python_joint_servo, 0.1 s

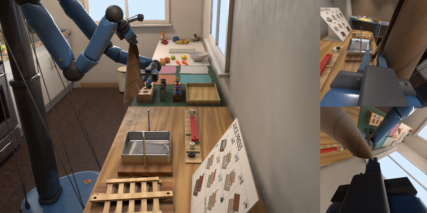R joints 1 18 128 53 -114 -169, 494 -61 453, 25 72 -64, -50 67 56, 2. L joints -8 29 45 81 -92 -106, 534 -69 235, -21 -97 -14, -98 22 0, 23. Torso joints 842. Base. Camera 662 -1465 709, -3 92 -40, 100 2 -3
right.servo_j([0.020, 0.320, 2.229, 0.919, -1.982, -2.947])
right.gripper.move(0.002)
left.servo_j([-0.138, 0.511, 0.790, 1.411, -1.608, -1.851])
left.gripper.move(0.023)
torso.move(0.842)
base.move(0.000, 0.000, 0.000)

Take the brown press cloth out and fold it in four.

right.gripper.move(0.000)
left.servo_j([-0.143, 0.510, 0.792, 1.412, -1.602, -1.848])
